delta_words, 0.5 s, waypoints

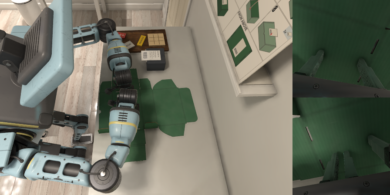R -53 863 365, 1 100 0, -10 0 99, 13. L -81 883 478, 1 100 0, -14 0 99, 76. Base. Camera 898, 3 87 48, 100 -3 0

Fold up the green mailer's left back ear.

R left 15 down 31 away 12 tipleft 1 open 63 L right 27 up 33 away 81 cw 1 close 70 B500500500
